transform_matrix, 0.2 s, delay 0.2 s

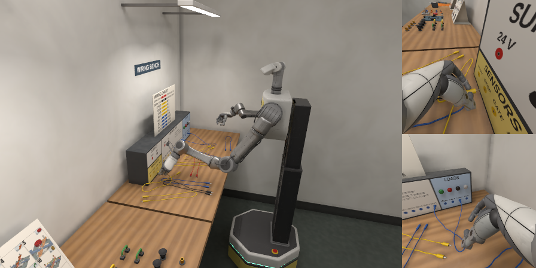R 482 -398 184, 35 49 -80, 82 -57 0, 12, tips 16 31 122, 18 71 124, 7 47 80, -11 44 71. L 747 323 55, 58 -12 -80, 5 -98 17, 0, tips 18 -39 122, 19 -61 124, 7 -49 67, -11 -46 61. Base. Camera 133 1687 932, 22 -90 -37, -97 -25 2
right matrix: 0.457 0.819 0.348 0.482 0.653 -0.574 0.493 -0.398 0.604 0.002 -0.797 0.184; gripper: 0.012; thumb: 0.016 0.031 0.122; index: 0.018 0.071 0.124; middle: 0.007 0.047 0.080; ring: -0.011 0.044 0.071
left matrix: 0.811 0.045 0.583 0.747 0.138 -0.984 -0.115 0.323 0.569 0.174 -0.804 0.055; gripper: 0.000; thumb: 0.018 -0.039 0.122; index: 0.019 -0.061 0.124; middle: 0.007 -0.049 0.067; ring: -0.011 -0.046 0.061
base: 0.000 0.000 0.000

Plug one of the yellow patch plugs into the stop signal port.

right matrix: 0.457 0.819 0.348 0.482 0.653 -0.574 0.493 -0.398 0.604 0.002 -0.797 0.183; thumb: 0.016 0.030 0.122; middle: 0.006 0.047 0.080
left matrix: 0.811 0.045 0.583 0.748 0.137 -0.984 -0.115 0.322 0.568 0.174 -0.804 0.054; thumb: 0.017 -0.043 0.121; index: 0.020 -0.056 0.122; middle: 0.007 -0.049 0.068
